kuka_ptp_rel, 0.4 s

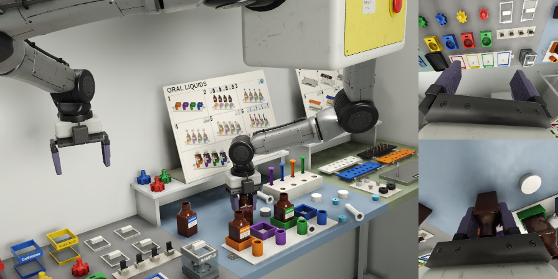R joints 7 26 -39 84 25 -74 65, 371 -227 907, 0 0 -100, -54 -84 0, 42. L joints 80 46 -110 105 74 -66 36, 472 231 1159, 0 0 -100, -47 -88 0, 94. Torso joints 677. Base. Camera -389 795 1486, 63 -73 -28, -77 -64 -5

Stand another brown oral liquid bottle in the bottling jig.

R: PTP_REL {A1 0.90, A2 3.67, A3 -3.55, A4 6.00, A5 2.35, A6 -2.46, A7 -5.33}
R: GRIP(31.9)
L: PTP_REL {A1 0.08, A2 0.03, A3 0.03, A4 0.06, A5 0.06, A6 -0.07, A7 -0.01}
